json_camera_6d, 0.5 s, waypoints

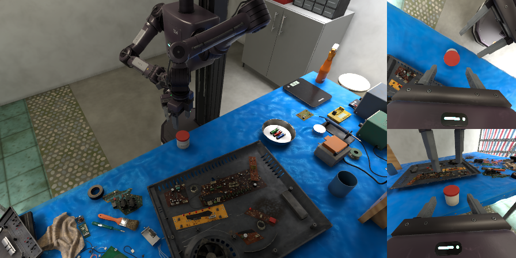R -71 -53 1060, 26 87 -42, -96 20 -19, 76. L -47 -36 958, 0 69 73, 53 -61 58, 72. Camera 1569, 0 -69 -73
{"right": {"position": [-0.071, -0.053, 1.060], "rotation": [0.083, -0.450, -0.889, -0.962, 0.197, -0.190], "gripper": 0.076}, "left": {"position": [-0.047, -0.036, 0.958], "rotation": [-0.848, -0.386, 0.364, 0.531, -0.615, 0.583], "gripper": 0.072}}

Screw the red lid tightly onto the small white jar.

{"done": true}
